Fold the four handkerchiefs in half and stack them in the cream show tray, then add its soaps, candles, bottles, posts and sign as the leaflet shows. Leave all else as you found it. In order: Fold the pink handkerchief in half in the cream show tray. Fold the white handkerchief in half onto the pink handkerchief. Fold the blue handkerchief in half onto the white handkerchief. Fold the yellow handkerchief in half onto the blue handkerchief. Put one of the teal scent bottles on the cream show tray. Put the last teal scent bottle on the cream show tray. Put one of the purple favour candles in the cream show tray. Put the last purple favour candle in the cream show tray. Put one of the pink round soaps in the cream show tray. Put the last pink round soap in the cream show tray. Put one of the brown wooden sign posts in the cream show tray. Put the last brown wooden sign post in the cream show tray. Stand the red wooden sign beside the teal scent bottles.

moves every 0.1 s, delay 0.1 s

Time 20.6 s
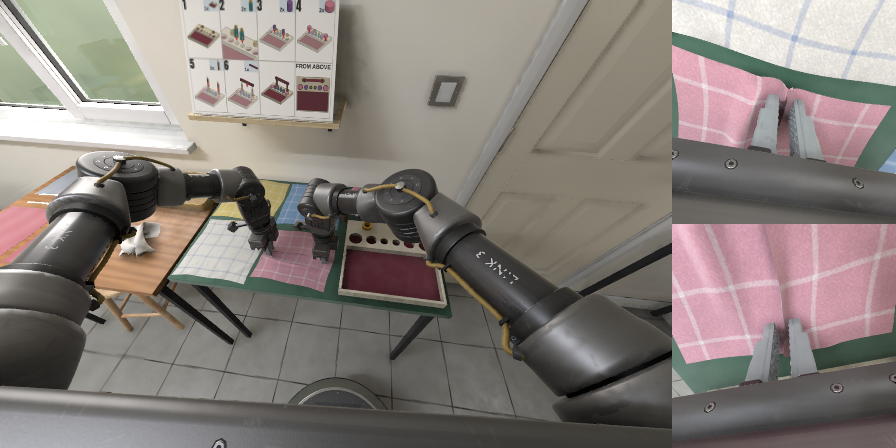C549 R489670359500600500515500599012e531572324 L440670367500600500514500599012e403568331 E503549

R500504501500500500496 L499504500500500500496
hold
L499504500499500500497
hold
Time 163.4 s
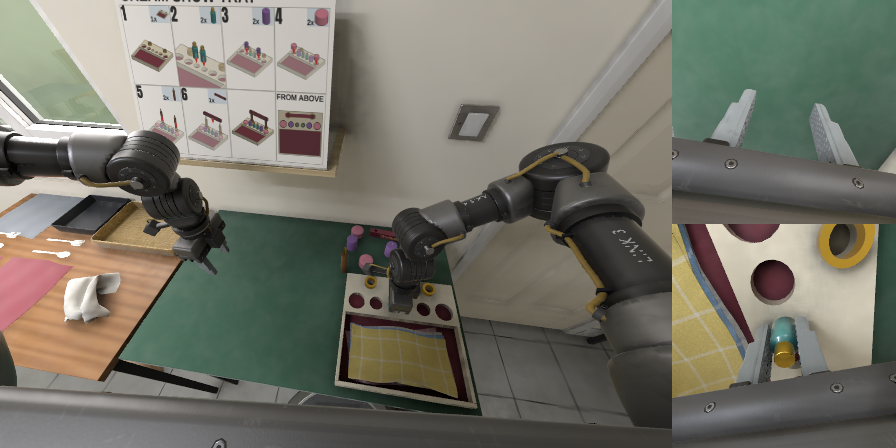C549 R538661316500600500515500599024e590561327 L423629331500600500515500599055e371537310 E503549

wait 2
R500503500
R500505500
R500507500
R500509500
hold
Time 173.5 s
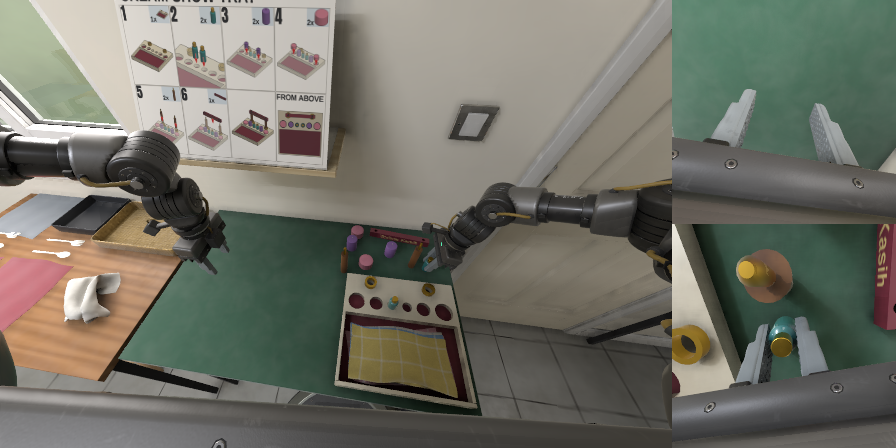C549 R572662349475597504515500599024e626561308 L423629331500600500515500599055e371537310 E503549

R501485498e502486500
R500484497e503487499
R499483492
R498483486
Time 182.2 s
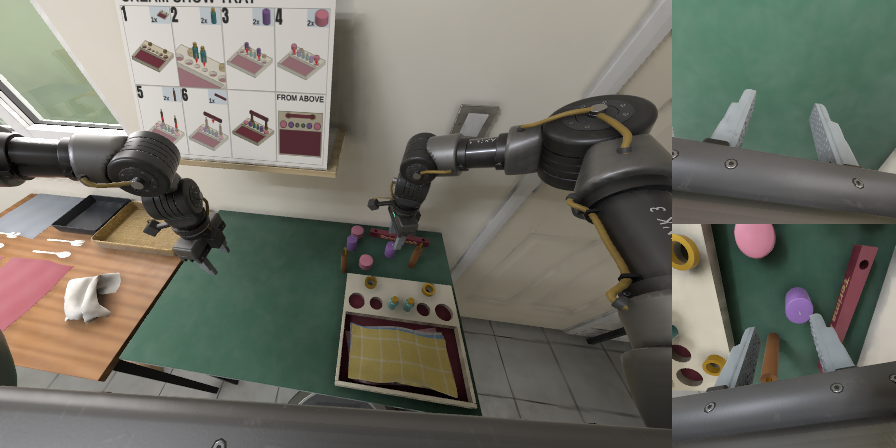C549 R544645362500600500490500600051e586547328 L423630331500600500515500599055e371538310 E503549

R502506508
hold
hold
R500500499500500499500
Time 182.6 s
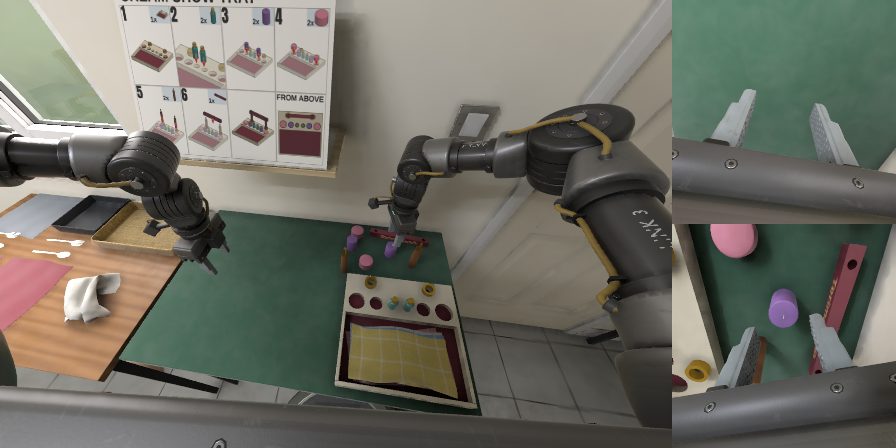C549 R545647364500600500490500600051e585548328 L423630331500600500515500599055e371538310 E503549

hold
hold
R501504500
R501508499
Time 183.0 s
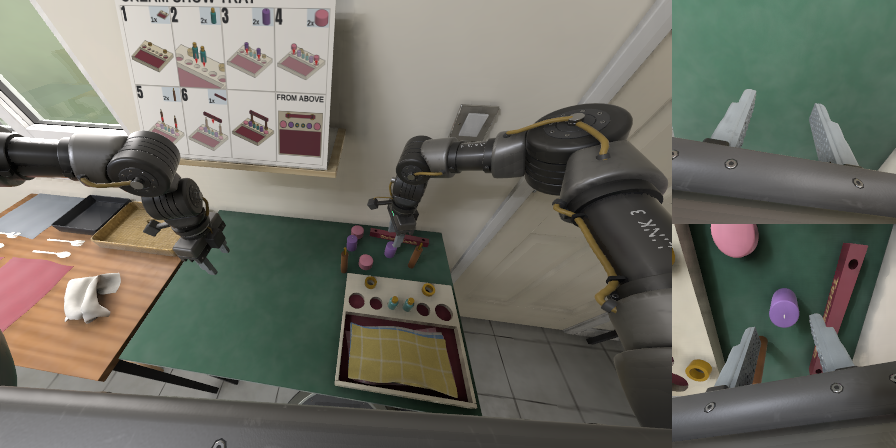C549 R545647364501600500490500600051e585548328 L423630331500600500515500599055e371538310 E503549

R501512499500500501500
R501515500
R501517500
R500518500
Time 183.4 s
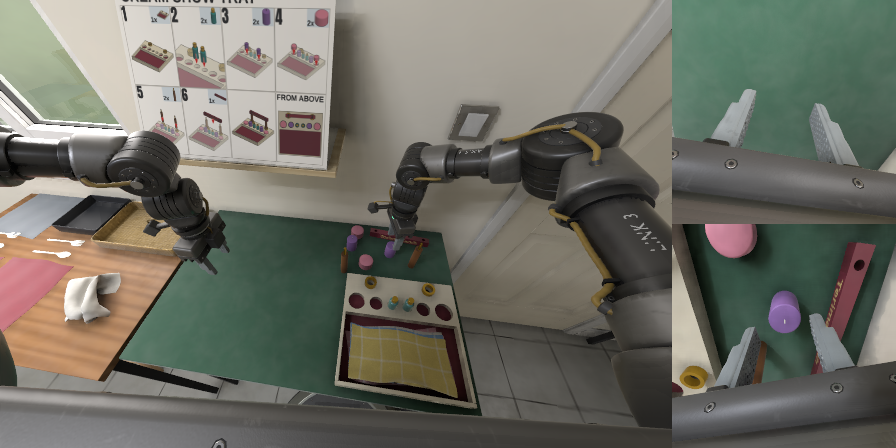C549 R546652364500600500490500600051e585552329 L423630331500600500515500599055e371538310 E503549

R500517500
R500517500
R500513500
R500510499
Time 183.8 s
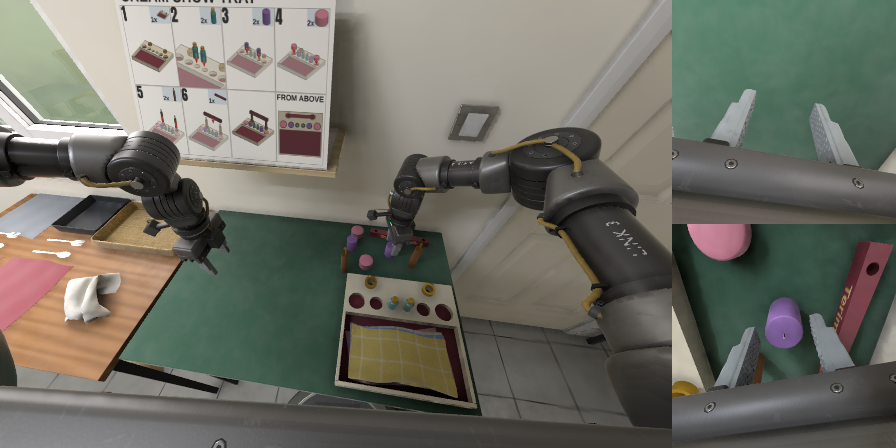C549 R546660364500600500490500600051e584557329 L423630331500600500515500599055e371538310 E503549

R500505500
R500502500
hold
hold
R500500500500500500460
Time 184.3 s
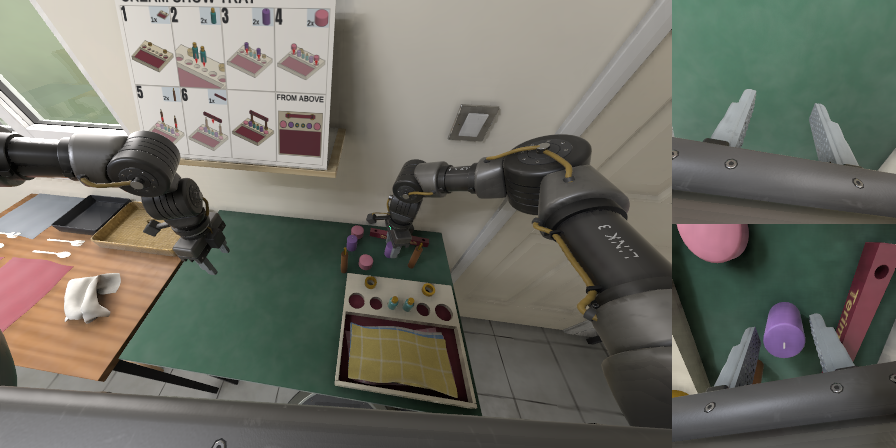C549 R546662364500600500490500600051e583559329 L423630331500600500515500599055e371538310 E503549

R500500500500500500460
R500500499500500500460
hold
R500500500500500500463
hold
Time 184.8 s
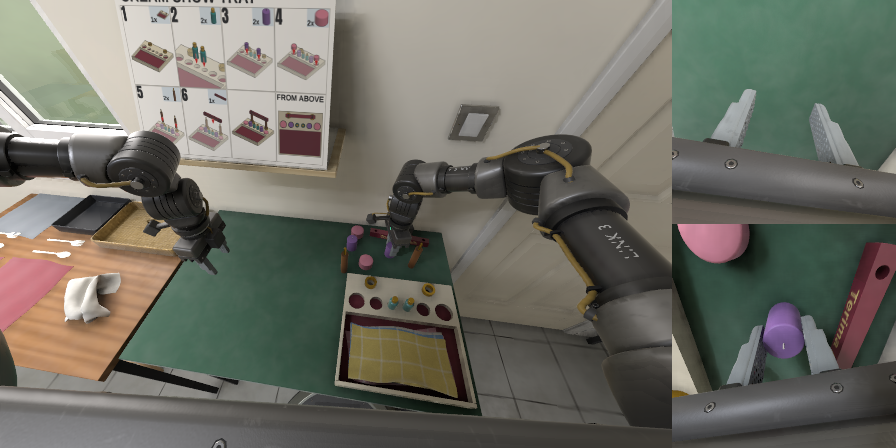C549 R546662364500600500490500600035e583559329 L423630331500600500515500599055e371538310 E503549

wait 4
R500495500
R500489500e501489500
R500485500
R499483499
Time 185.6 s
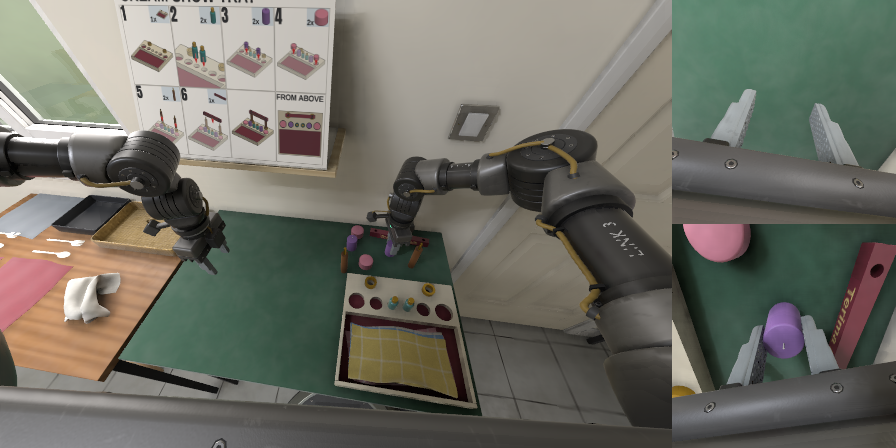C549 R545659364500600500490500600035e583557329 L423629331500600500515500599055e371538310 E503549

R499483498
R500483496
R499483490
R497482484
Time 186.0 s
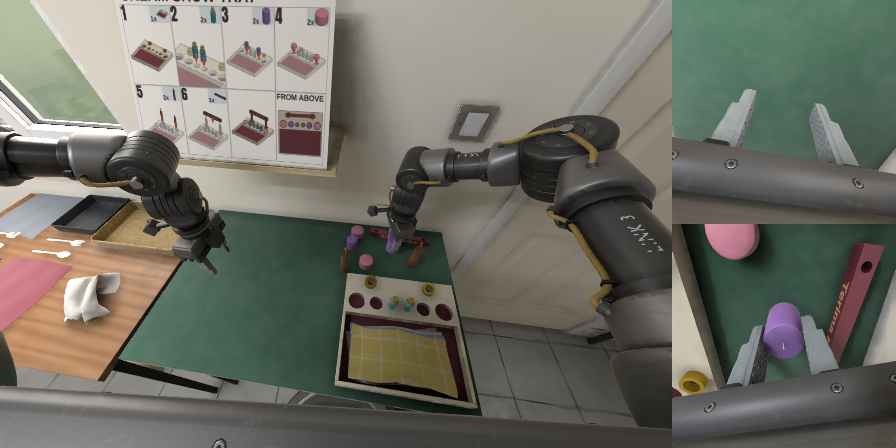C549 R545651362500600500490500600035e586551328 L423629331500600500515500599055e371538310 E503549

R496484477
R496487473
R497492472500501500500
R499496474500503500500e508494497
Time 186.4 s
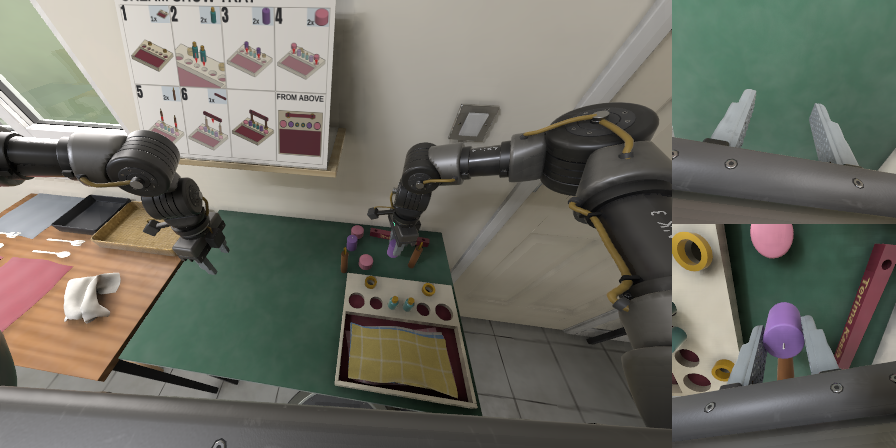C549 R544646352500600501491499600035e591547327 L423629331500600500515500599055e371538310 E503549

R502498474499504500500
R506499473499504500500
R509499472500504500500
R512499472500504500500
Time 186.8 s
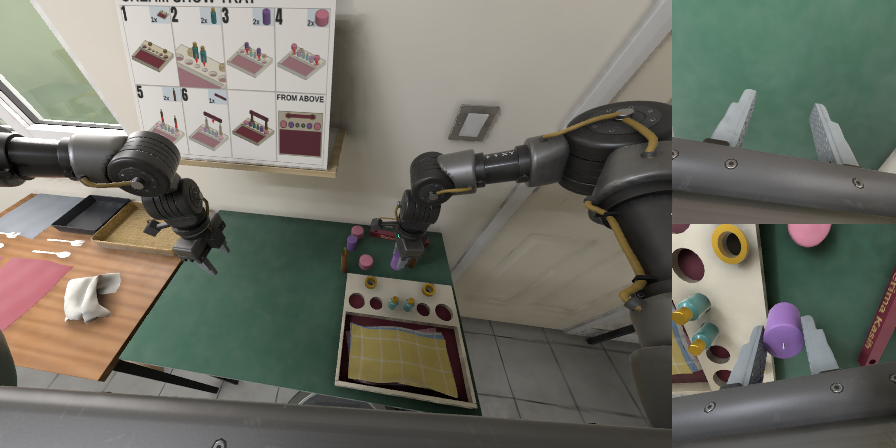C549 R546645340500600501497499600035e597546325 L423630331500600500515500599055e371538310 E503549

R513499474499505500500
R513500475499505500500
R514501477500505500500
R517501478500505500500
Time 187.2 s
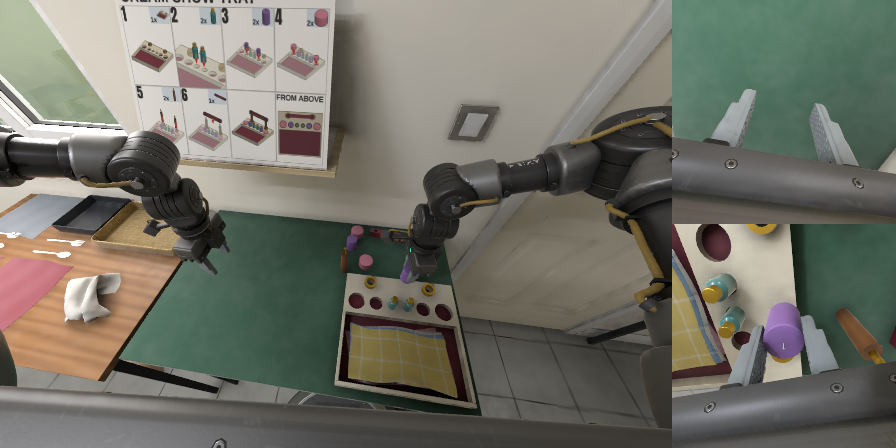C549 R551645330500600500503500600035e602546322 L423630331500600500515500599055e371538310 E503549

R518502480500505500500
R518503482500505500500e517500491
R515504483499504500500
R512504483499504500500
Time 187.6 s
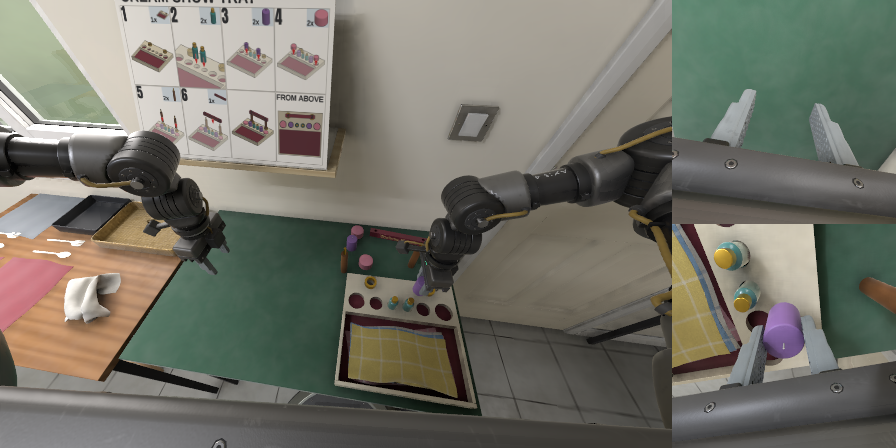C549 R558646322500600501511499599035e610547319 L423630331500600500515500599055e371538310 E503549

R507505483500503500500
R503507484500502500500
R500509486
R499511489
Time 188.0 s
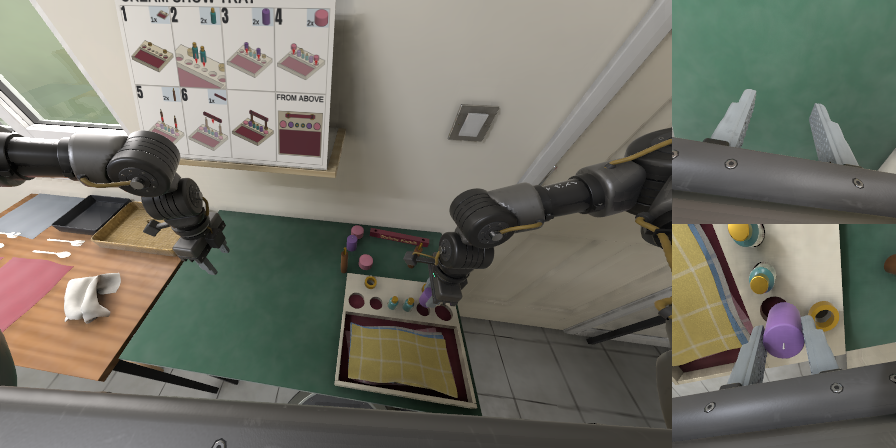C549 R561650315500600500515500599035e614550317 L423630331500600500515500599055e371538310 E503549

R499511494
R500510497
R500506499
R500502499
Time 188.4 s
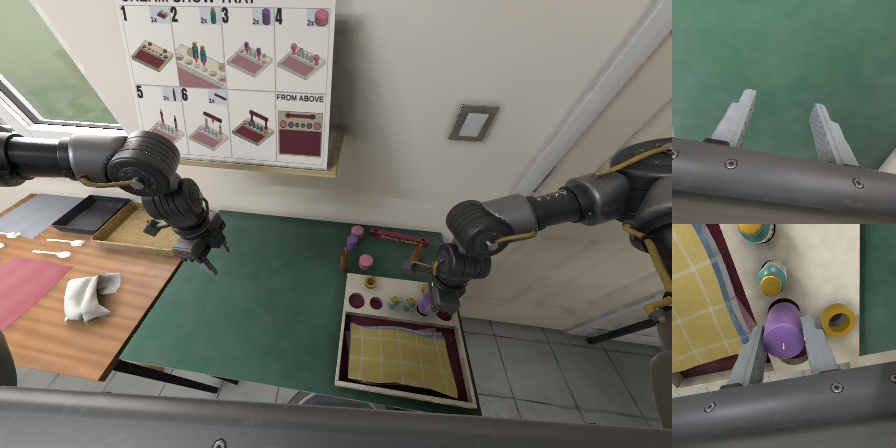C549 R561654313500600500515500599035e613554317 L423630331500600500515500599055e371538310 E503549

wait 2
R500500500
R500501501
R500502501
R499503500
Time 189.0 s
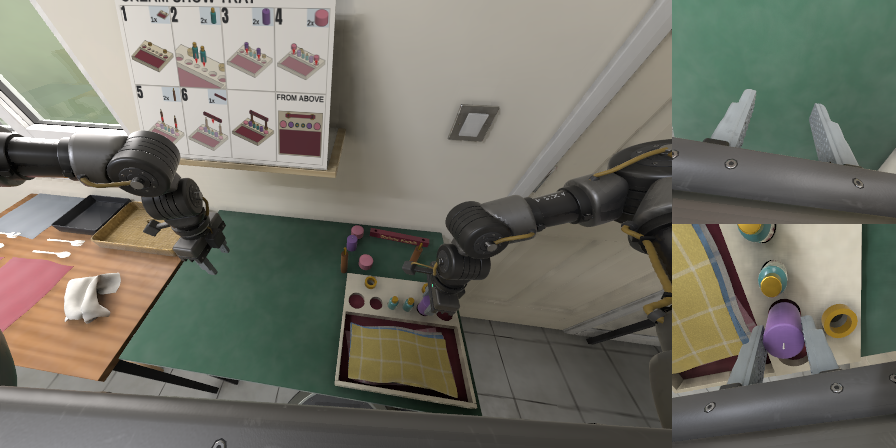C549 R561654313500600500515500599035e613554317 L423630331500600500515500599055e371538310 E503549

R500504500
R500504500
R500504500
R500503500
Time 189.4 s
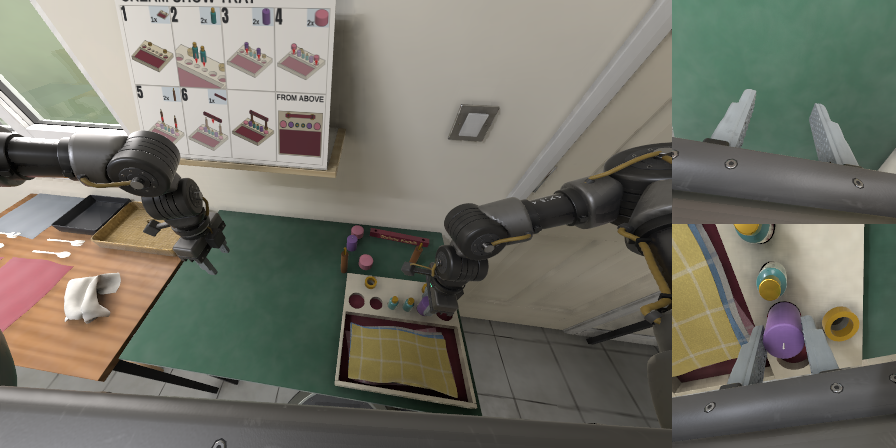C549 R560656313500600500515500599035e613556317 L423630331500600500515500599055e371538310 E503549

R500502500
hold
R500500499
hold
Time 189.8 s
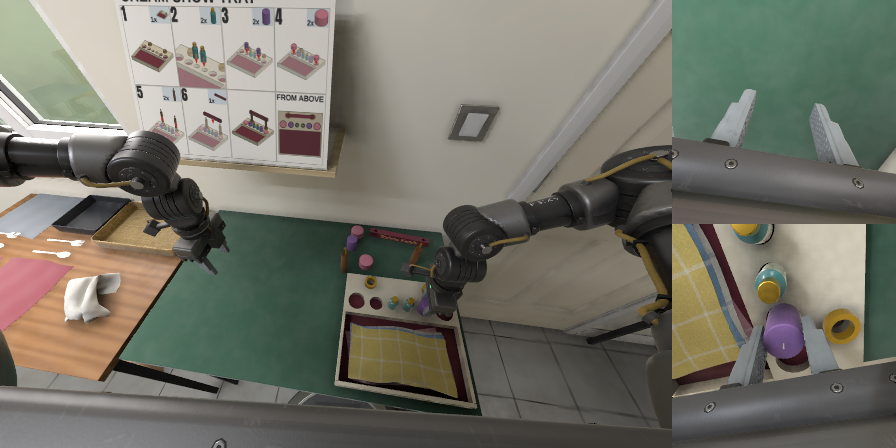C549 R560657313500600500515500599035e613557317 L423630331500600500515500599055e371538310 E503549

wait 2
R500502500
R500504500
R500505500
R500504500
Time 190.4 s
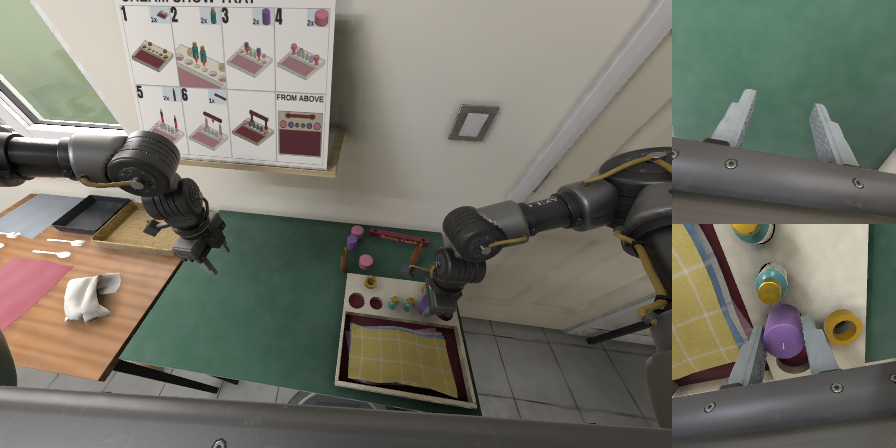C549 R560658313500600500515500599035e613558317 L423630331500600500515500599055e371538310 E503549

R500504500
R500505500
hold
R500506500500501500500
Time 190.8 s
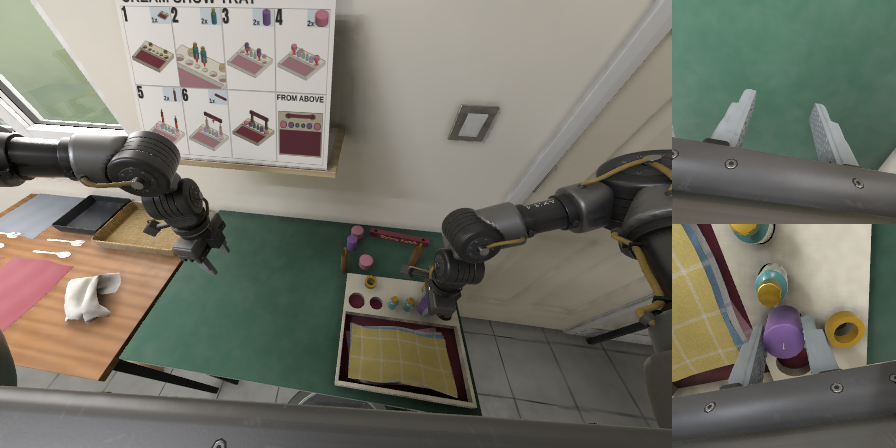C549 R561659313500600500515500599035e613558318 L423630331500600500515500599055e371538311 E503549

hold
hold
R500504500500500500509
R500503500
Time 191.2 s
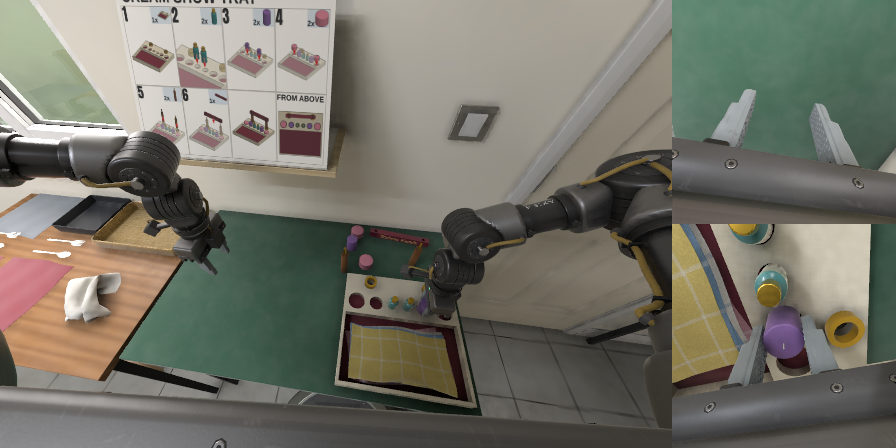C549 R560659313500600500515500599035e613558318 L423630331500600500515500599055e371538311 E503549

R500501500
R500499500500500500509
hold
hold
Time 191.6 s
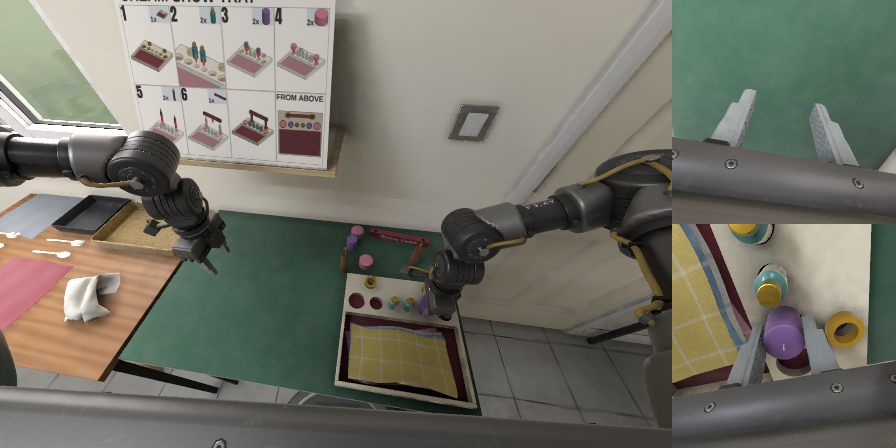C549 R560658313500600500515500599036e613558318 L423630331500600500515500599055e371538310 E503549

R500498500
hold
R500498500
hold
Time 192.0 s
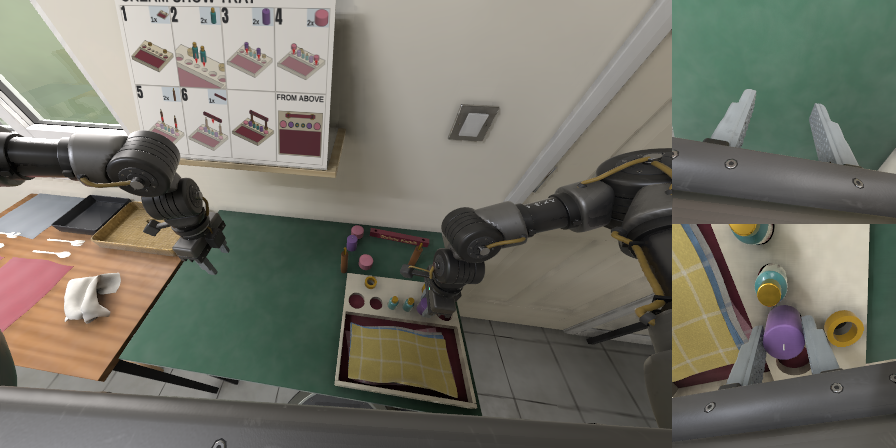C549 R560658313500600500515500599036e613558318 L423630331500600500515500599055e371538310 E503549

hold
hold
R500501500e499498501
R500502500e499499501
R500502500
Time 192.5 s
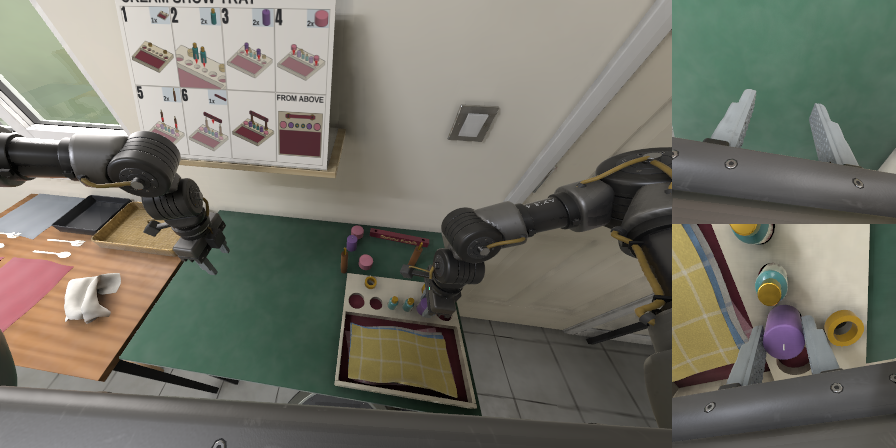C549 R560658313500600500515500599036e612558318 L423630331500600500515500599055e371538310 E503549

R500502500500500500515
hold
hold
hold
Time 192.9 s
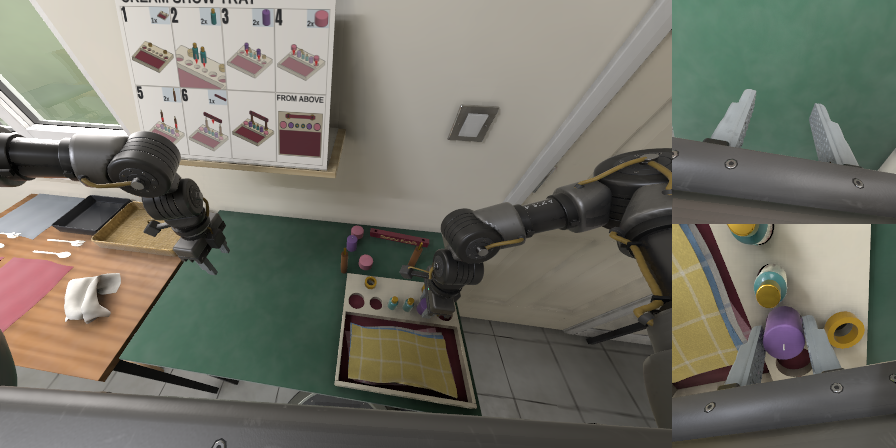C549 R560659313500600500515500599051e612558318 L423630331500600500515500599055e371538310 E503549

hold
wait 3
R501493499
R500485500
R499480500
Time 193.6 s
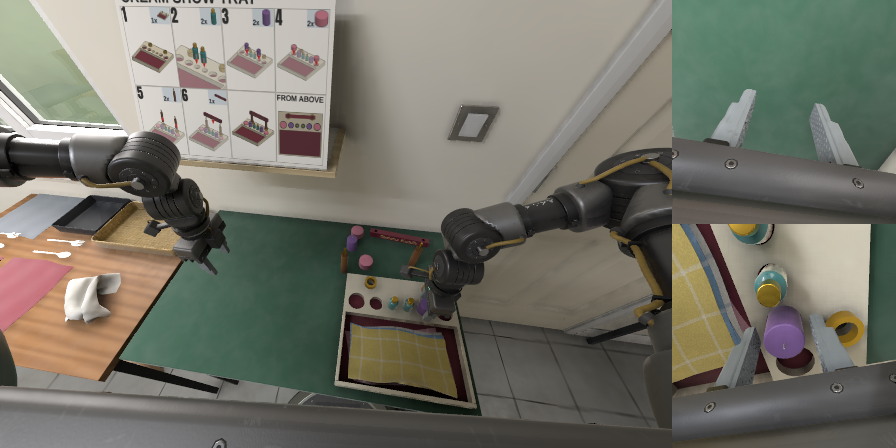C549 R560657313500600500515500599051e613556318 L423630331500600500515500599055e371538310 E503549

R498479501
R495478506
R491479510
R487485514500500501500
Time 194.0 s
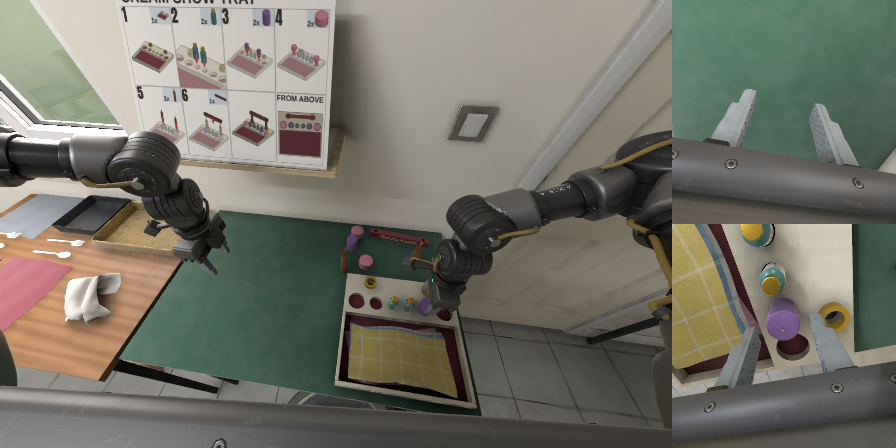C549 R559648315500600500515500599051e611548318 L423630331500600500515500599055e371538310 E503549

R485493516500500502500
R483496518500500502500e488495506
R482497520500500503500e486495506
R480498523500500503500
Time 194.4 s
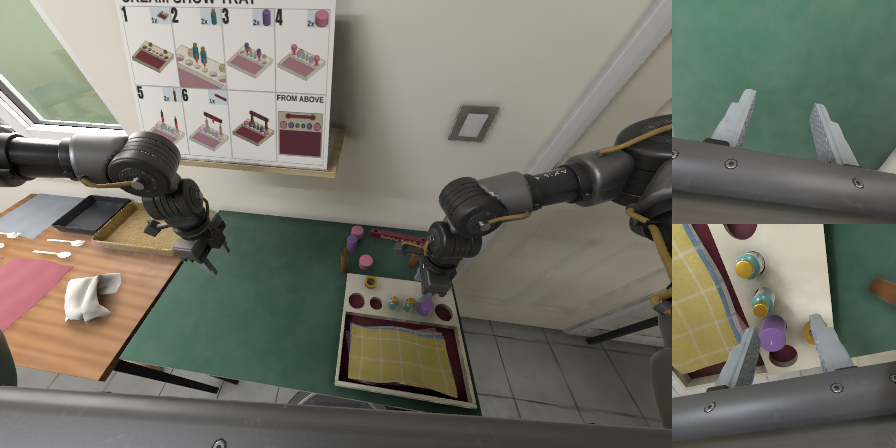C549 R552644322498600500515500599051e606546320 L423630331500600500515500599055e371538310 E503549

R478499525501500503500
R477499526501500503500
R477499527501500504500
R479499528501500504500
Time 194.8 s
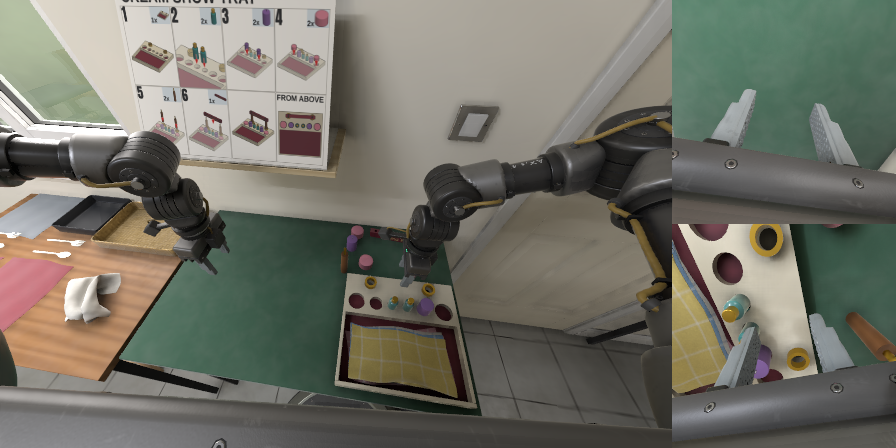C549 R544644331494600501515500599051e602546323 L423630331500600500515500599055e371538310 E503549

R481499528501501503500
R483500530501501503500
R485501532501500503500
R487502533501500503500
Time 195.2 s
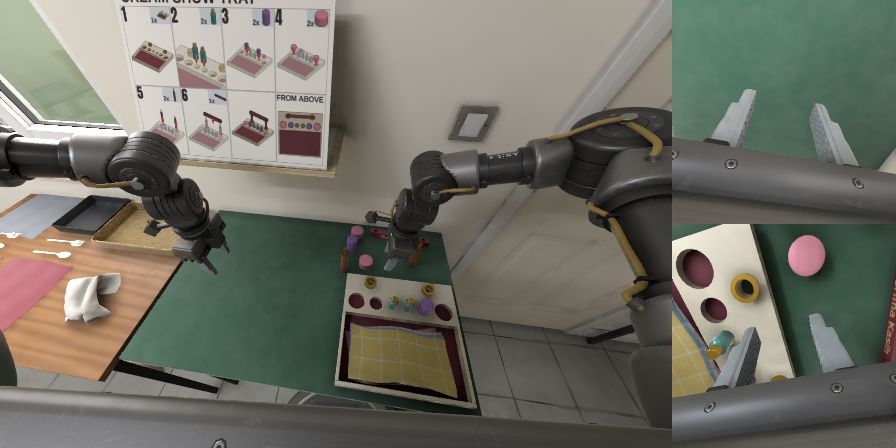C549 R535644343489599501516500599051e595548325 L423630331500600500515500599055e371538310 E503549

R488502532501500503500e484502505
R489503531501500503500
R488503529501500503500
R487503525501500503500
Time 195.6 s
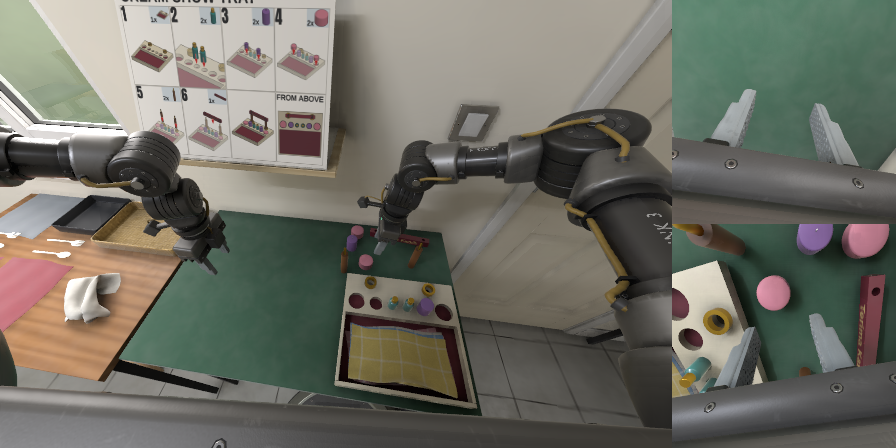C549 R529645359484599502515500599051e587550328 L423630331500600500515500599055e371538310 E503549

R485504521
R484504517501500502500
R483504513
R482505510
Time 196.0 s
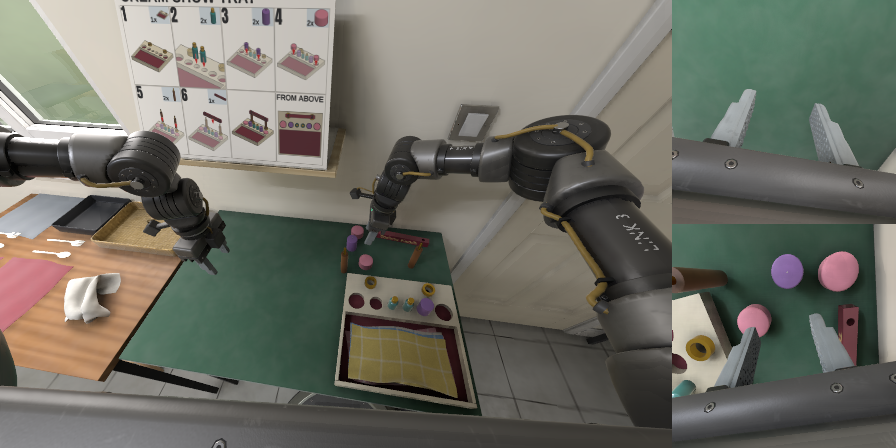C549 R524646367481598503515500599051e581552329 L423630331500600500515500599055e371538310 E503549

R482506508
R482506506
R484505505
R490503502
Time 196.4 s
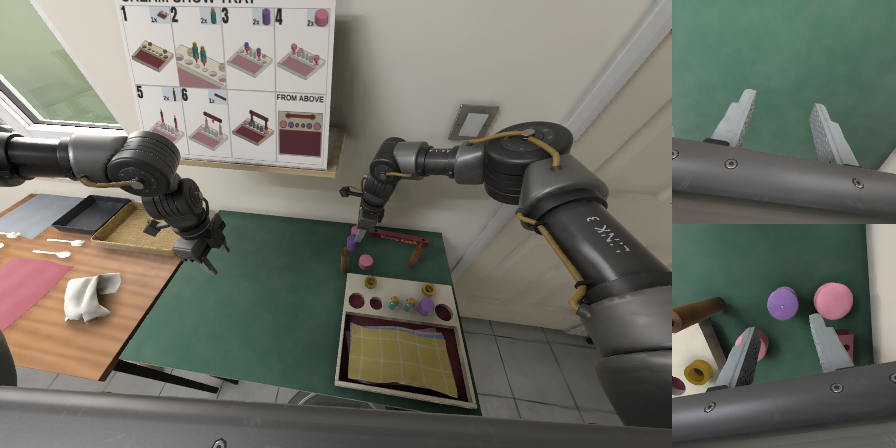C549 R516649370481598503515500599051e572555331 L423630331500600500515500599055e371538310 E503549

hold
hold
R501500500500500501500
hold
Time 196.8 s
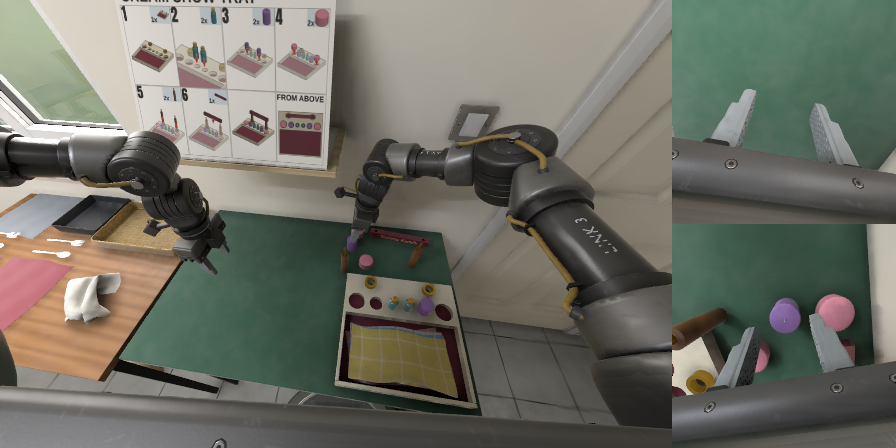C549 R513649371481598503515500599051e569556331 L423630331500600500515500599055e371538310 E503549

hold
R499502500
R498506500
R497510501
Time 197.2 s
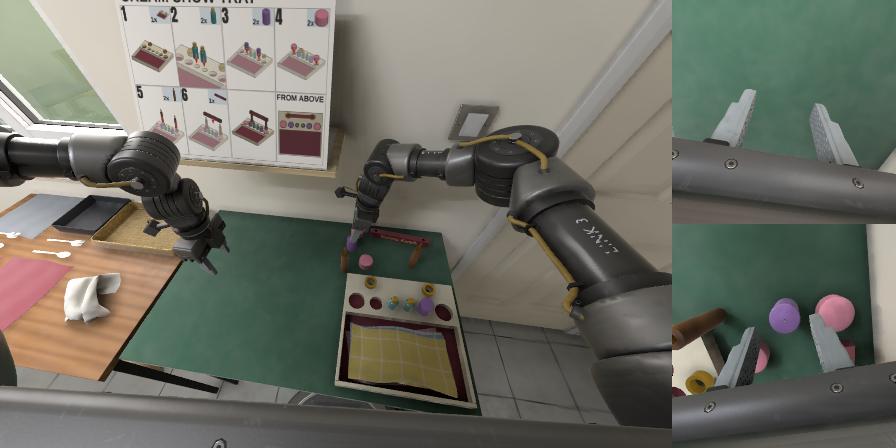C549 R513650371480598503515500599051e569557331 L423630331500600500515500599055e371538310 E503549

R497512501
R498514500
R499515500
R500514500
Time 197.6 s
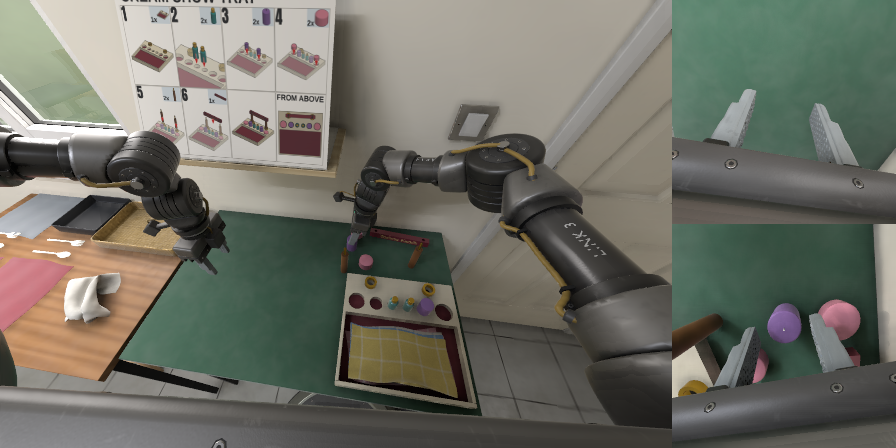C549 R512655371480598503515500599051e567560331 L423630331500600500515500599055e371538310 E503549

R500513499e496506500
R500511500
R500508500
R500505500
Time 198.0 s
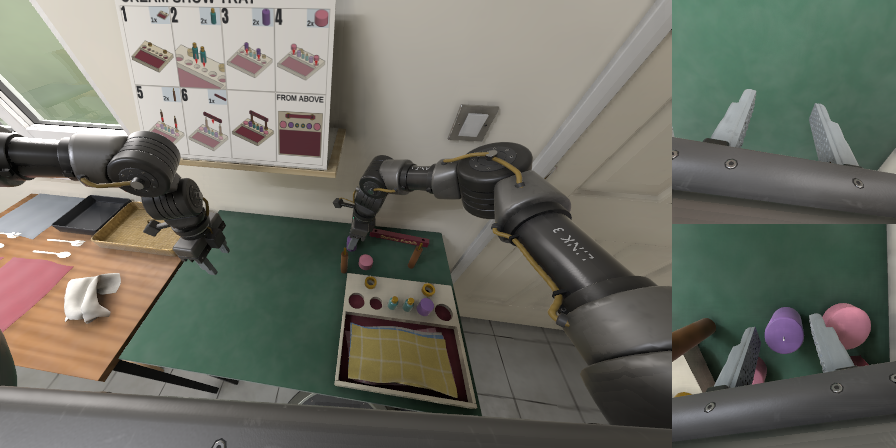C549 R512661371480598503515500599051e565564330 L423630331500600500515500599055e371538310 E503549

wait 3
R500500500500500500460
R500500500500500500460
R500500499500500500460
hold
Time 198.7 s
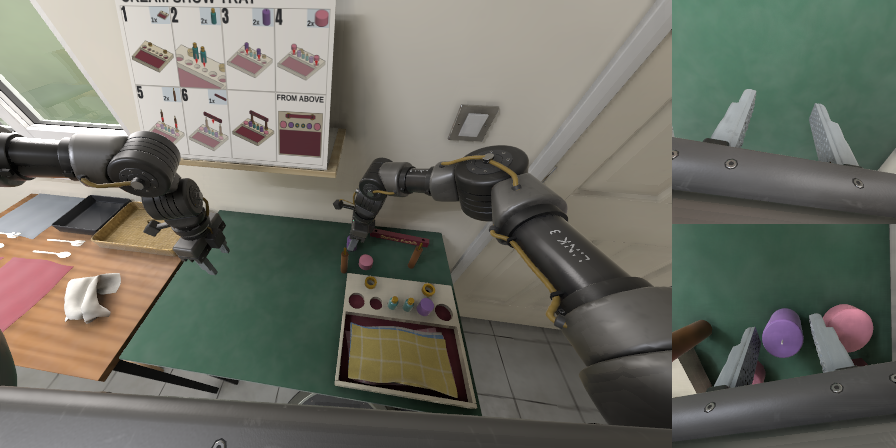C549 R512662371480598503515500599051e565565330 L423630331500600500515500599055e371538310 E503549

hold
hold
hold
R500500500500500500464
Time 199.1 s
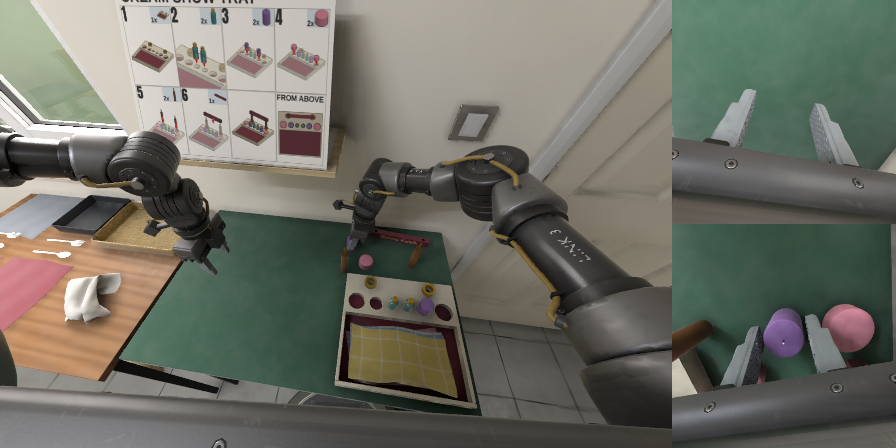C549 R512662371480598503515500599035e565565330 L423630331500600500515500599055e371538310 E503549

hold
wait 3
R501495500
R501490500
R502487499
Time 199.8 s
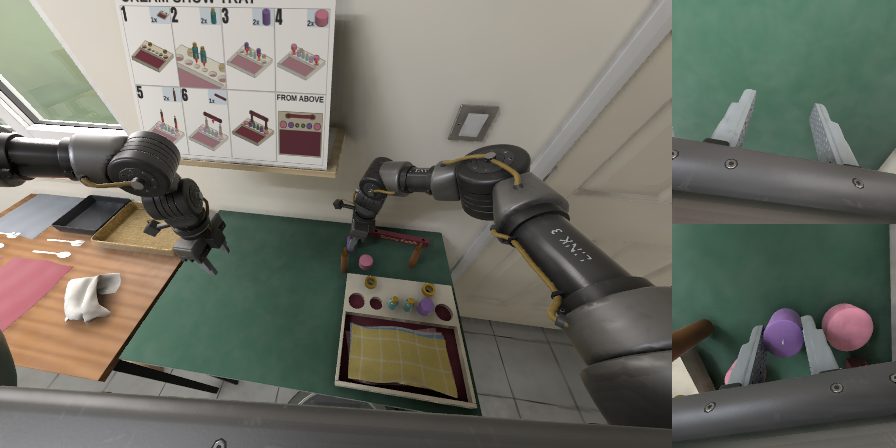C549 R512660371480598503515500599035e566563330 L423630331500600500515500599055e371538310 E503549

R503485498
R505484498
R506485496
R509485493
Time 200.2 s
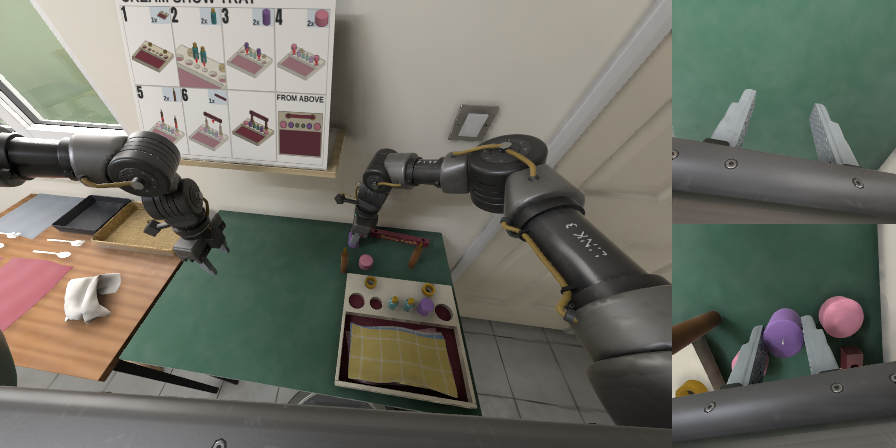C549 R514654371480598503515500599035e568560331 L423630331500600500515500599055e371538310 E503549

R513485489
R517486484
R518488481
R517492479e525490495
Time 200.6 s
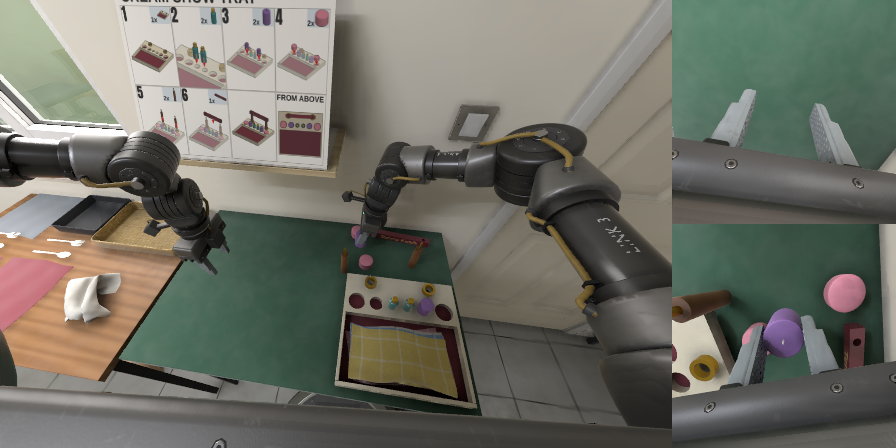C549 R520648364480598503515500599035e580554329 L423630331500600500515500599055e371538310 E503549

R514495478
R513498476
R512498474
R511499471
